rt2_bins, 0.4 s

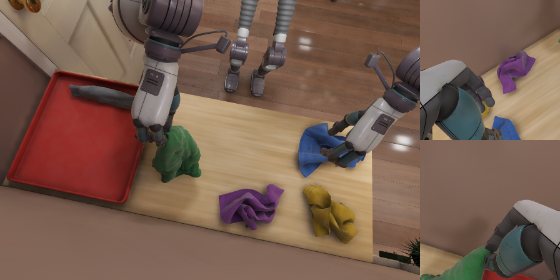R 833 -289 272, 24 -2 -97, 94 -25 24, 0, tips 21 50 154, 28 66 154, 4 59 154. L 750 147 162, -5 -17 -98, -98 22 1, 41, tips 21 -27 153, 30 -89 154, 6 -89 154. Base. Camera 980 -177 765, -29 -1 -96, -14 99 3

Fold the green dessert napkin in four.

0 126 135 97 123 134 128 255 128 128 128 128 128 128 128 128 128 128 128 128 128 128 128 166 128 128 128 128 128 128 128 128 128 128 128 128
